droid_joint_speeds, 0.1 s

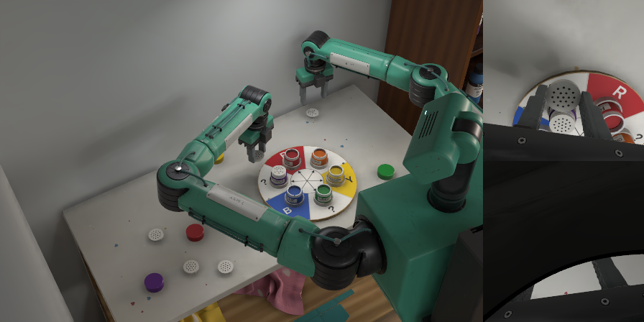R joints 90 4 -96 36 -86 86 -148, 799 -73 79, 0 0 -100, 0 -100 0, 63. L joints 95 40 -97 96 93 -86 85, 620 203 103, 0 0 -100, 51 -86 0, 40. Torso joints 573. Base. Camera -598 686 1465, 65 -23 -73, -38 -92 -4

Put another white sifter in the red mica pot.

[-0.02, 0.01, -0.01, 0.01, -0.01, -0.02, 0.01, 0.42, 0.01, -0.46, -0.06, -0.06, 0.02, 0.08, 0.40, 0.72, 0.016, 0.000, 0.000, 0.00]
